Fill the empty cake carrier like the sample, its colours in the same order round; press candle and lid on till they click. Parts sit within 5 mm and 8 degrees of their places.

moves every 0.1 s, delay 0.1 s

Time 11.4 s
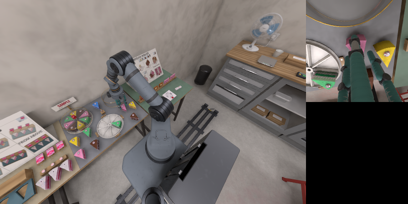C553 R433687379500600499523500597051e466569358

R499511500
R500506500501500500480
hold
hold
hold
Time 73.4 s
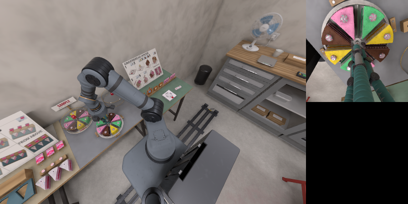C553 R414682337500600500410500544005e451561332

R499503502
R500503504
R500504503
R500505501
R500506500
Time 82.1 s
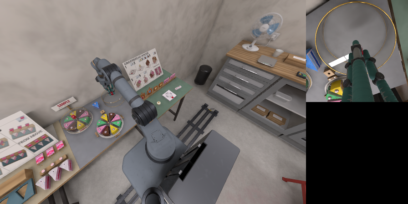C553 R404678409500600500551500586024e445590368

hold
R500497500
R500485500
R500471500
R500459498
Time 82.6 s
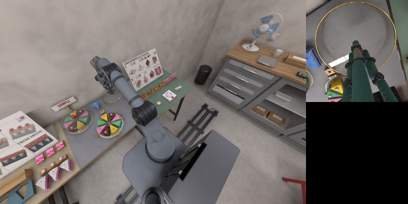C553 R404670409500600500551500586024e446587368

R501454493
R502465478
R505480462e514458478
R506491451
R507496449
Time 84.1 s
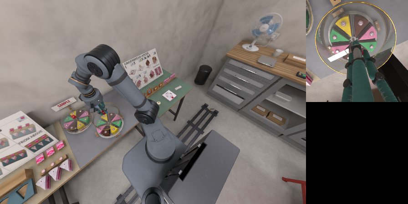C553 R413659341500600501551499586024e460549330

R501511488
R500504496499500500500
hold
hold
R500507500
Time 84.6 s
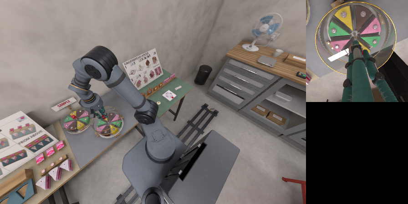C553 R413662339500600500551500586024e459549329

R500514500
R500521500
R500524500
R500523500
R500518501
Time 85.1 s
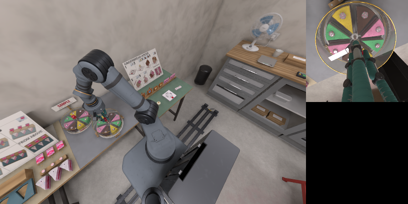C553 R414673338500600500551500586024e453554330

R500512501
R500509500
R500507499
R500507500
R501507500
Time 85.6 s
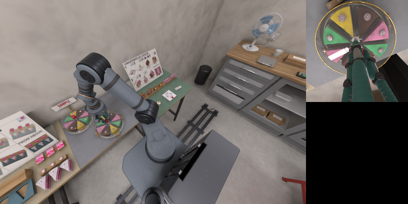C553 R413677339500600500551500586024e449556331

R501509500
hold
hold
R501504500
R501501500
R501500500
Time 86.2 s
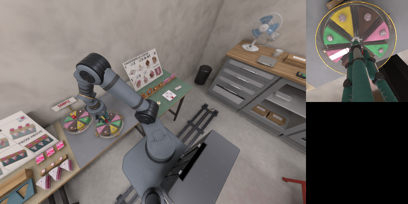C553 R413677338499600500551500586024e450556331

hold
hold
hold
R501500500500500499521
hold
hold
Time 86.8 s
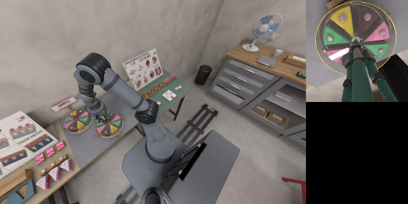C553 R413677339500600500551500586029e450556331

hold
hold
hold
R500498500
R500488500
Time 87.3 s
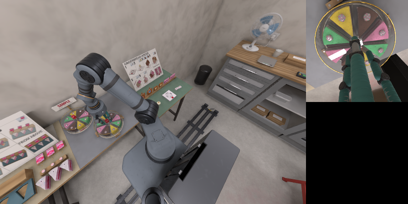C553 R413677338500600500551500586045e450556331

R500476500
R500463500
R500457500
R500462499
R500472499
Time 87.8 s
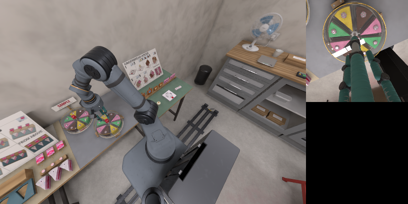C553 R413657338500600500551500586045e460548328

R500485500
hold
hold
hold
hold
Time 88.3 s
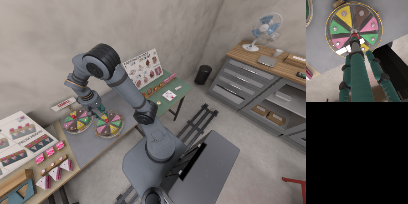C553 R414655338500600500551500586045e462547327

hold
hold
hold
hold
hold
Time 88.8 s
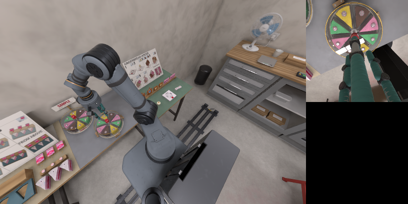C553 R413655338500600500551499586045e462547327

hold
hold
hold
hold
hold
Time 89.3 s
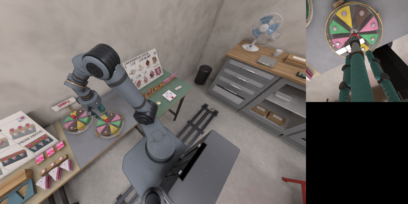C553 R413655338500600500551499586045e462547327

done
